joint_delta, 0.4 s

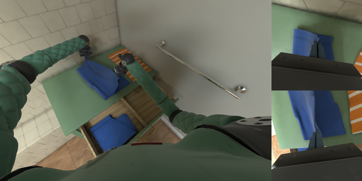R joints 22 12 -29 112 34 -93 17, 717 9 984, 28 42 -86, 46 -85 -27, 2. L joints 73 24 -88 53 61 -76 62, 1040 278 928, 17 26 -95, 47 -87 -15, 3. Torso joints 859. Base. Camera 137 -13 1605, 54 -12 -83, -21 -98 0

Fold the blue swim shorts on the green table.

R496519535419574514439498 L487439487419474518493498 T498 B500500500
